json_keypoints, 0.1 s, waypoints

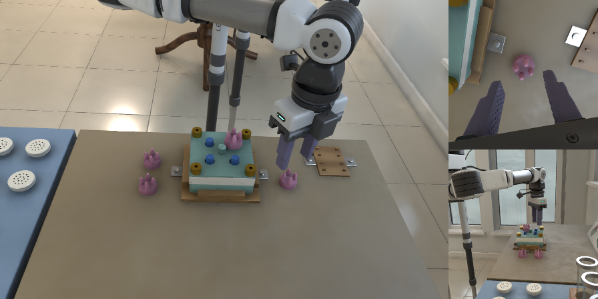R 618 158 71, -1 0 -100, -79 62 1, 44. Base. Camera 1074 155 489, -70 -19 -69, -33 94 8
{"arm": {"points": [619.0, 157.2, 191.2, 643.1, 137.7, 70.9, 592.5, 177.5, 71.5]}, "base": [0.0, 0.0, 0.000]}

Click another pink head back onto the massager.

{"arm": {"points": [618.3, 158.2, 163.9, 647.0, 145.5, 43.7, 588.1, 171.6, 44.1]}, "base": [-0.1, 0.1, 0.000]}
